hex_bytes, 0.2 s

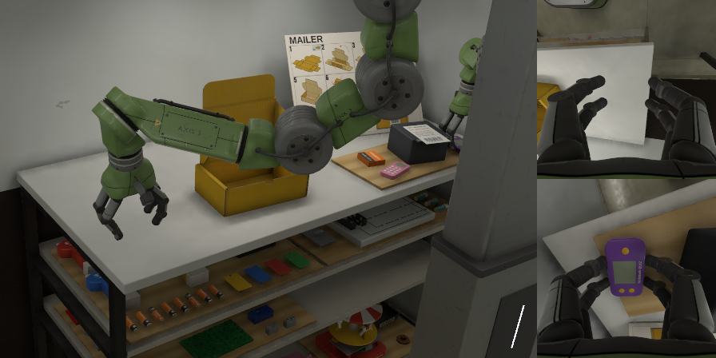R 598 795 1871, 1 100 0, -92 1 -39, 48, tips 19 -33 146, 18 32 146, -18 32 146, -18 -33 146. L -203 715 1196, 3 96 27, -84 17 -51, 59, tips 19 37 146, 18 -38 146, -18 -38 146, -18 38 146. Base. Camera 826, 3 45 89, 100 -8 0

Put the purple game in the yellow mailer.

7FA802609800800800BC1800800800800800800800800800800800800800800800800800800872800800800800800800800800800800800800800800800
